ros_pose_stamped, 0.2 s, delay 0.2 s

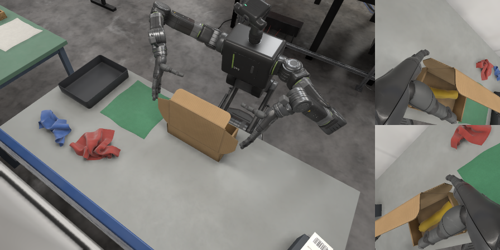R 538 -165 1097, 6 92 -38, 73 -30 -61, 96, tips 20 -13 123, 27 143 97, 0 157 97, -17 144 98, -38 124 85. L 537 175 1097, 8 -92 -37, -73 -31 61, 96, tips 20 13 123, 27 -143 97, 2 -155 100, -18 -145 97, -39 -126 82. Base. Camera 1175 321 1883, -50 -31 -80, -56 83 3
right_pose: {position: {x: 0.5382, y: -0.1646, z: 1.0969}, orientation: {x: -0.766, y: -0.318, z: -0.247, w: 0.501}}
right_gripper: {position: 0.0960}
right_thumb: {thumb_x: 0.0202, thumb_y: -0.0127, thumb_z: 0.1230}
right_index: {index_x: 0.0267, index_y: 0.1432, index_z: 0.0966}
right_middle: {middle_x: 0.0001, middle_y: 0.1565, middle_z: 0.0973}
right_ring: {ring_x: -0.0172, ring_y: 0.1444, ring_z: 0.0977}
right_little: {little_x: -0.0382, little_y: 0.1236, little_z: 0.0850}
left_pose: {position: {x: 0.5365, y: 0.1751, z: 1.0968}, orientation: {x: 0.768, y: -0.311, z: 0.253, w: 0.499}}
left_gripper: {position: 0.0960}
left_thumb: {thumb_x: 0.0200, thumb_y: 0.0128, thumb_z: 0.1230}
left_index: {index_x: 0.0269, index_y: -0.1431, index_z: 0.0966}
left_middle: {middle_x: 0.0022, middle_y: -0.1546, middle_z: 0.0999}
left_ring: {ring_x: -0.0177, ring_y: -0.1453, ring_z: 0.0974}
left_little: {little_x: -0.0391, little_y: -0.1257, little_z: 0.0821}
base: {forward: 0.0000, left: 0.0000, turn_left: 0.000}

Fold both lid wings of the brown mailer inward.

right_pose: {position: {x: 0.5391, y: -0.1698, z: 1.0765}, orientation: {x: -0.709, y: -0.369, z: -0.347, w: 0.491}}
right_thumb: {thumb_x: 0.0199, thumb_y: -0.0123, thumb_z: 0.1234}
right_index: {index_x: 0.0268, index_y: 0.1429, index_z: 0.0965}
right_middle: {middle_x: 0.0036, middle_y: 0.1539, middle_z: 0.1013}
right_ring: {ring_x: -0.0173, ring_y: 0.1451, ring_z: 0.0972}
right_little: {little_x: -0.0378, little_y: 0.1228, little_z: 0.0854}
left_pose: {position: {x: 0.5375, y: 0.1788, z: 1.0772}, orientation: {x: 0.711, y: -0.362, z: 0.353, w: 0.489}}
left_thumb: {thumb_x: 0.0199, thumb_y: 0.0126, thumb_z: 0.1229}
left_index: {index_x: 0.0269, index_y: -0.1427, index_z: 0.0973}
left_middle: {middle_x: 0.0039, middle_y: -0.1539, middle_z: 0.1012}
left_ring: {ring_x: -0.0177, ring_y: -0.1449, ring_z: 0.0969}
left_little: {little_x: -0.0390, little_y: -0.1257, little_z: 0.0822}
base: {forward: 0.0001, left: 0.0002, turn_left: 0.000}
